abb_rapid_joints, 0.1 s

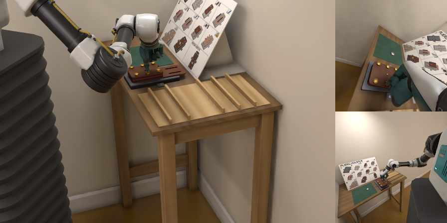R joints -13 49 118 50 -58 -4, 393 -347 58, 0 1 -100, 91 40 1, 0, tips 21 44 80, 17 49 125, 6 44 74, -10 40 66, -22 39 60. Torso joints 437. Base. Camera -1103 -1149 851, 78 38 -50, 42 -91 -4
MoveAbsJ [-13.2,49.2,117.8,50.1,-58.1,-3.6], vmax, fine, tool0;
g_MoveTo 0.0;
Set_thumb [21.3,43.9,80.2];
Set_index [17.1,48.7,124.8];
Set_middle [5.9,43.8,74.3];
Set_ring [-9.7,39.9,66.0];
Set_little [-22.0,38.5,59.8];
Set_torso [437.3];
Set_base [0.0,0.0,0.0];

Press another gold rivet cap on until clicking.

MoveAbsJ [-9.9,50.4,115.5,52.7,-59.6,-4.9], vmax, fine, tool0;
Set_thumb [21.3,44.1,79.9];
Set_index [16.4,53.5,126.1];
Set_middle [5.9,43.9,74.5];
Set_ring [-9.7,39.9,65.9];
Set_little [-22.0,38.5,59.7];
Set_base [0.0,-0.1,0.0];
